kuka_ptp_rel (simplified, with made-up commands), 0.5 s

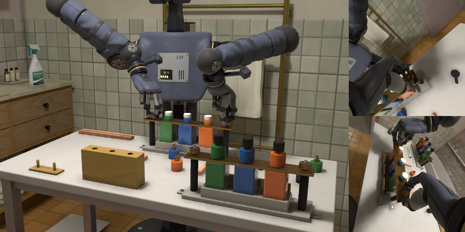R joints 133 30 -129 136 65 -36 75, 393 -35 974, 1 0 -100, 72 69 1, 23, tips 12 28 124, 25 64 125, 6 67 125, -10 43 56, -22 42 51. L joints 107 33 -110 88 123 -111 -149, 463 212 973, 0 -1 -100, 93 -38 0, 17, tips 19 -30 124, 25 -65 125, 5 -60 124, -10 -43 55, -22 -42 51. Torso joints 643. Base. Camera 1655 211 1277, -96 -13 -24, -13 99 0

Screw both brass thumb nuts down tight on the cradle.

R: PTP_REL {A1 -6.79, A2 6.67, A3 4.03, A4 -7.14, A5 31.81, A6 6.61, A7 -58.97}
R: GRIP(35.1)
R: SET_thumb({thumb_x 0.6, thumb_y -6.0, thumb_z 0.2})
R: SET_index({index_x -0.8, index_y 6.6, index_z 1.1})
R: SET_middle({middle_x -0.1, middle_y 2.8, middle_z 0.1})
R: SET_ring({ring_x 0.2, ring_y -1.6, ring_z 5.8})
R: SET_little({little_x -0.6, little_y -1.1, little_z 4.1})
L: PTP_REL {A1 0.07, A2 -0.08, A3 0.04, A4 -0.10, A5 0.08, A6 -0.11, A7 0.02}
L: GRIP(2.1)
SET_torso({t1 -0.9})
